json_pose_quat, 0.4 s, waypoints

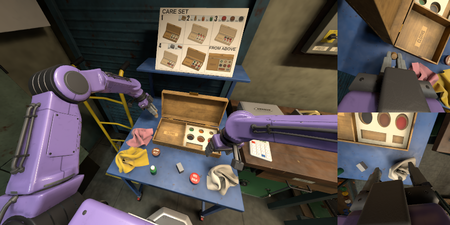R 410 -116 952, 11 3 -99, 35 -94 1, 78. L 613 254 913, 14 -49 -86, -96 -27 0, 17. Base. Camera 129 23 1411, 70 20 -69, 27 -96 0
{"right": {"position": [0.410, -0.116, 0.952], "rotation": [0.005, -0.982, -0.178, -0.056], "gripper": 0.078}, "left": {"position": [0.613, 0.254, 0.913], "rotation": [0.157, 0.768, -0.585, 0.209], "gripper": 0.017}, "base": [0.000, 0.000, 0.000]}

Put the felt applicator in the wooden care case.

{"right": {"position": [0.455, -0.182, 0.956], "rotation": [0.005, -0.941, -0.322, -0.104], "gripper": 0.072}, "left": {"position": [0.554, 0.235, 0.928], "rotation": [0.127, 0.846, -0.466, 0.225], "gripper": 0.012}}
